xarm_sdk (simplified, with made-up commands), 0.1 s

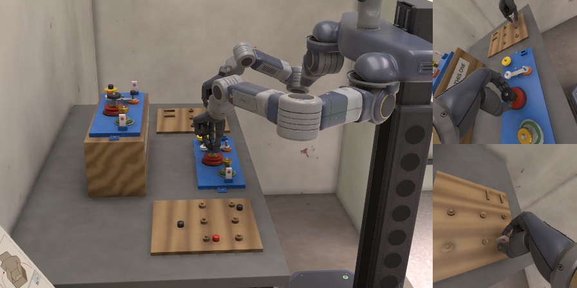R 430 -387 30, 0 0 -100, 82 -57 0, 10, tips 15 30 124, 15 65 125, 7 44 74, -10 40 66, -22 39 60. L 461 17 57, 0 0 -100, -36 93 0, 29, tips 13 -25 124, 23 -69 125, 6 -67 125, -10 -43 56, -22 -42 51. Base. Camera 587 1461 693, -9 -91 -40, -100 9 2
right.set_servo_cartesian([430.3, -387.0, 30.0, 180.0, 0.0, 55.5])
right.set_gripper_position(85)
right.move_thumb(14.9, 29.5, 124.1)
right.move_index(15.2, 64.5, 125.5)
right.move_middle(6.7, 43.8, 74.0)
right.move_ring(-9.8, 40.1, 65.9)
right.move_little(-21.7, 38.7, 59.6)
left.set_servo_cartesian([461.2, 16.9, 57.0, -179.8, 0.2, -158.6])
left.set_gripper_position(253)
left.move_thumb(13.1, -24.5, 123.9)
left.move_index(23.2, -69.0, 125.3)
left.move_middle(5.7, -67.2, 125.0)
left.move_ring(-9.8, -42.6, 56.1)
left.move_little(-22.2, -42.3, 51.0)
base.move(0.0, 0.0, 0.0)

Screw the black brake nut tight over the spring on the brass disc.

right.set_servo_cartesian([430.2, -386.8, 30.1, 180.0, 0.0, 55.5])
right.move_thumb(15.1, 29.7, 124.8)
right.move_index(14.8, 64.3, 125.4)
right.move_middle(6.6, 43.9, 74.2)
right.move_ring(-9.8, 40.0, 65.5)
right.move_little(-21.6, 38.6, 59.6)
left.set_servo_cartesian([459.6, 16.3, 56.4, -179.8, 0.1, -163.6])
left.set_gripper_position(117)
left.move_thumb(10.4, -56.4, 111.3)
left.move_index(21.1, -50.6, 119.4)
left.move_middle(5.4, -52.6, 119.0)
left.move_ring(-9.9, -42.8, 56.0)
left.move_little(-21.9, -42.3, 50.9)
base.move(0.1, -0.1, 0.0)
